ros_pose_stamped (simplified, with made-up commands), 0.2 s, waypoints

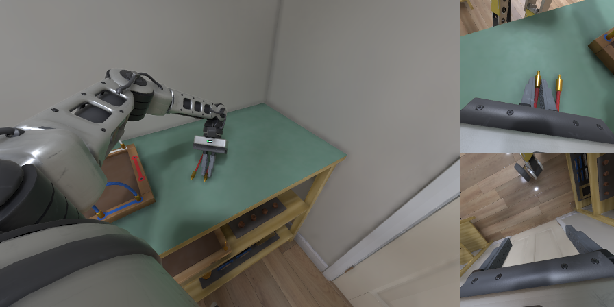R 300 -291 1054, 0 0 -100, 56 83 0, 110. L 390 348 856, -62 -26 -74, -39 92 0, 11. Base. Head 35 41. Camera 108 49 1298, 61 44 -66, 58 -81 0
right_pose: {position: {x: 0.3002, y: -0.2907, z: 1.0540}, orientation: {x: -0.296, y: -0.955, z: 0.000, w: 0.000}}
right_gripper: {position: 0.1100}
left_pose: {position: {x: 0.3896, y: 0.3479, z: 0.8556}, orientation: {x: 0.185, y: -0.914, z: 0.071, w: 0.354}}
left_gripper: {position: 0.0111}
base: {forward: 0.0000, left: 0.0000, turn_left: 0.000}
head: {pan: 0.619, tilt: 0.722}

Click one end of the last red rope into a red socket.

left_pose: {position: {x: 0.3897, y: 0.3480, z: 0.8559}, orientation: {x: 0.185, y: -0.914, z: 0.071, w: 0.354}}
left_gripper: {position: 0.0000}
